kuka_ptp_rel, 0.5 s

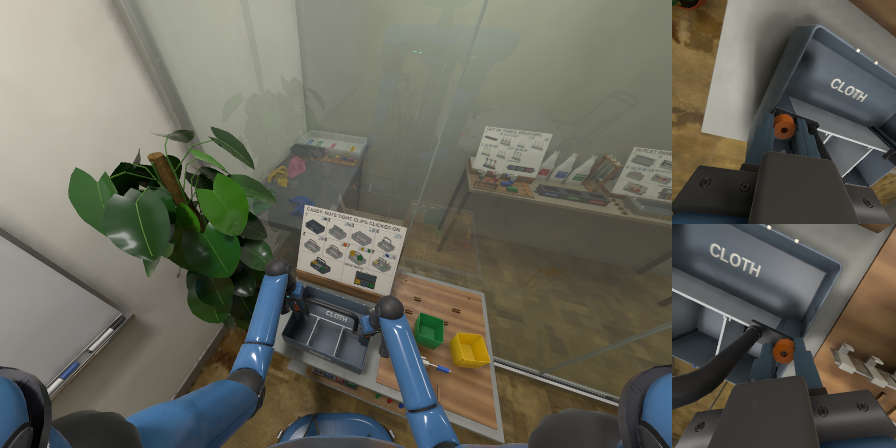R joints -12 -7 108 8 -94 0, 402 -112 169, 8 16 -98, 24 -96 -14, 25. L joints -4 13 85 10 -101 1, 498 148 168, -7 -16 -98, -8 -98 17, 25. Torso joints 815. Base. Camera 112 0 994, 71 0 -71, 0 -100 0

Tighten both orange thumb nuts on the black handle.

R: PTP_REL {A1 -0.14, A2 -0.07, A3 0.08, A4 -0.05, A5 0.17, A6 63.39}
R: GRIP(0.0)
L: PTP_REL {A1 -0.15, A2 -0.02, A3 0.10, A4 -0.13, A5 -0.06, A6 -63.10}
L: GRIP(0.0)
